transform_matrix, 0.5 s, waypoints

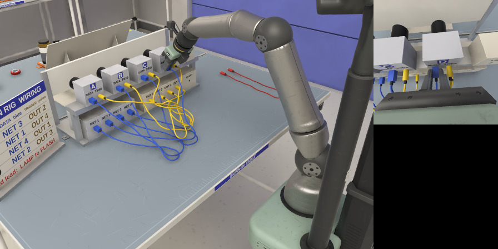R 690 -37 176, 61 1 -79, 0 -100 -1, 15. Base. Camera -270 861 752, 58 -60 -54, -73 -68 -2
matrix: 0.795 0.005 0.607 0.690 0.000 -1.000 0.008 -0.037 0.607 -0.007 -0.795 0.176; gripper: 0.015
base: 0.000 0.000 0.000

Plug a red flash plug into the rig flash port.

matrix: 0.790 0.005 0.613 0.690 0.002 -1.000 0.006 -0.037 0.613 -0.003 -0.790 0.180; gripper: 0.025
